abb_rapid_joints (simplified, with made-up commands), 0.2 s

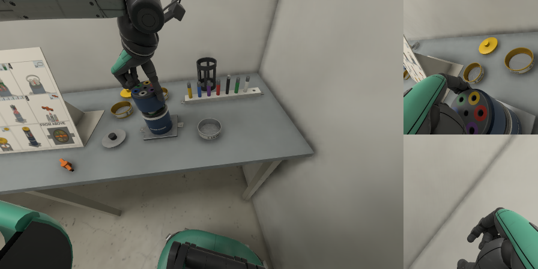R joints 147 4 -30 57 29 -110 24, 481 -95 686, 58 0 -82, 82 -1 58, 17, tips 15 24 124, 15 70 126, 6 43 74, -10 40 66, -22 39 60. L joints 141 51 -116 116 84 -109 127, 488 261 156, -2 -1 -100, -30 -95 1, 80, tips 15 0 125, 23 -95 126, 6 -95 125, -10 -43 56, -22 -42 50. Torso joints 153. Base. Head 13 38. Camera 189 19 385, 60 18 -78, 22 -97 -5
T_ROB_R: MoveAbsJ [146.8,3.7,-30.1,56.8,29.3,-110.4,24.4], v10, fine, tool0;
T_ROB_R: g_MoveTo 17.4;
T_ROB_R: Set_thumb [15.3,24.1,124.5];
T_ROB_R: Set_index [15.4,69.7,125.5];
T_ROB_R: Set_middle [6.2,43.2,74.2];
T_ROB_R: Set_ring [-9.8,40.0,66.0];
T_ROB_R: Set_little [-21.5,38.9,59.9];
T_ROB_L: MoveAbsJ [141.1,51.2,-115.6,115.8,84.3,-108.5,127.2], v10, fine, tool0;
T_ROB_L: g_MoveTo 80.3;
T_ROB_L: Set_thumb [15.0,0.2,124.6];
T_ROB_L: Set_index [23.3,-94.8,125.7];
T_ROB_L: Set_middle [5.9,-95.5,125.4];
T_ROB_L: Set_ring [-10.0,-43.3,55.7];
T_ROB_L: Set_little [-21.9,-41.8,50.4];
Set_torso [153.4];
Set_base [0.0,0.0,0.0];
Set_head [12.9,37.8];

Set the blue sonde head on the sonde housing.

T_ROB_R: MoveAbsJ [146.7,3.8,-30.1,56.9,29.3,-110.5,24.5], v10, fine, tool0;
T_ROB_R: g_MoveTo 17.6;
T_ROB_R: Set_thumb [15.2,24.2,124.5];
T_ROB_R: Set_index [15.3,69.9,125.5];
T_ROB_R: Set_middle [6.2,43.3,74.4];
T_ROB_R: Set_ring [-9.9,39.9,65.9];
T_ROB_R: Set_little [-21.3,38.9,59.9];
T_ROB_L: MoveAbsJ [140.5,51.3,-115.8,116.0,83.7,-108.1,127.6], v30, fine, tool0;
T_ROB_L: g_MoveTo 65.3;
T_ROB_L: Set_thumb [15.8,-18.9,125.4];
T_ROB_L: Set_index [22.0,-84.7,126.7];
T_ROB_L: Set_middle [6.8,-84.8,124.5];
T_ROB_L: Set_ring [-10.1,-43.6,55.6];
T_ROB_L: Set_little [-21.5,-41.8,50.3];
Set_base [0.0,-0.1,0.0];
